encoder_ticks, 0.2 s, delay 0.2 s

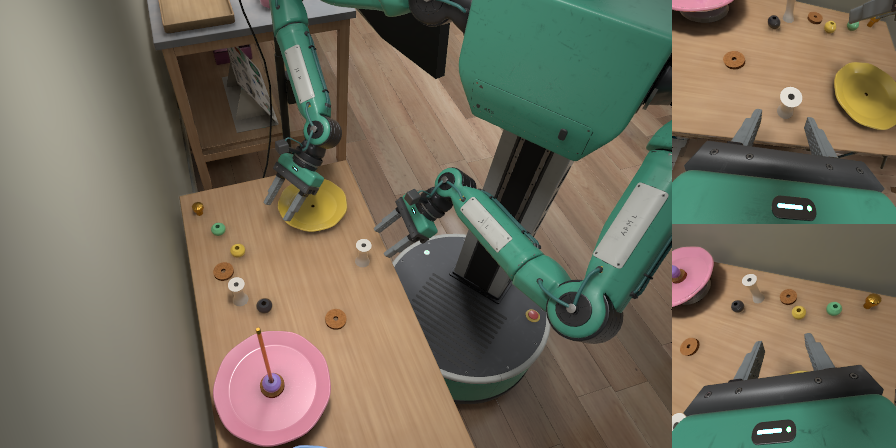R joints 19 80 -70 128 -9 -52 -83, 432 -405 117, 71 -9 -70, -12 -99 1, 60. L joints 49 4 -114 110 -3 -80 -92, 330 -165 81, 57 -43 -70, -60 -80 0, 64. Torso joints 744. Base. Camera 956 170 1051, -48 -37 -79, -62 79 1
2261,2960,1253,3501,1948,1452,1103,60,2608,2090,756,3302,2010,1142,1001,64,744,0,0,2048

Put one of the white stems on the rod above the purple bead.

2261,2960,1253,3501,1948,1452,1102,60,2599,2064,759,3222,2013,1196,1001,64,744,0,0,2048
